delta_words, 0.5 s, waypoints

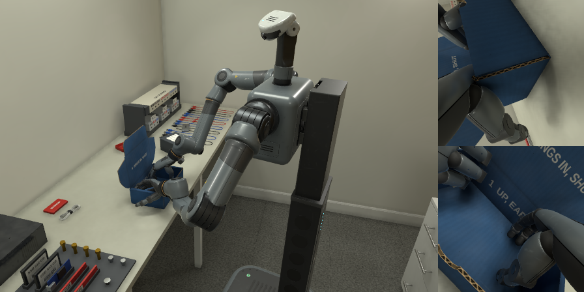R -243 847 1317, 1 100 0, -100 1 3, 56, tips 15 12 123, 27 87 124, 6 83 124, -16 87 121. L -311 820 1143, -87 48 -13, 12 -5 -99, 58, tips 17 -8 124, 27 -80 125, 6 -85 125, -16 -86 121. Base. Camera 865, 1 45 90, 100 -2 0

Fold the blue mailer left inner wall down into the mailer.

R right 5 down 18 away 2 tipright 1 open 4t502497501i500499500m500503501r500500500 L left 1 down 20 near 3 tipaway 2 ccw 2 tipright 1 close 3t500501500i500507499m500500500r500500500 B500500500
